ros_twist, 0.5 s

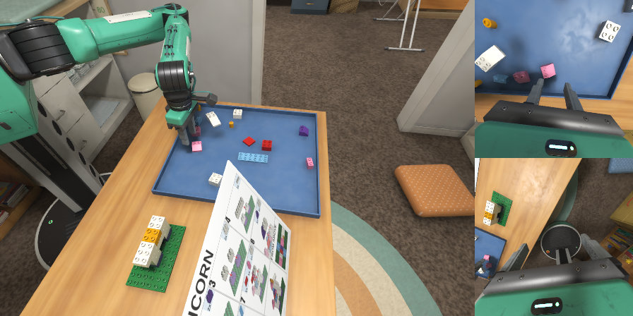R 498 10 1102, 0 0 -100, 0 -100 0, 110. L 306 502 860, 0 0 -100, 69 -72 0, 43. Base. Camera 865 385 1398, -57 29 -77, 49 87 -3

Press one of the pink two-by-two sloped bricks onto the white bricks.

right_twist: {linear: {x: 0.000, y: -0.001, z: 0.000}, angular: {x: 0.00, y: 0.00, z: 0.00}}
right_gripper: {position: 0.110}
left_twist: {linear: {x: -0.126, y: 0.095, z: -0.033}, angular: {x: 0.00, y: 0.00, z: 0.63}}
left_gripper: {position: 0.043}
cmd_vel: {linear: {x: 0.000, y: 0.000}, angular: {z: 0.000}}
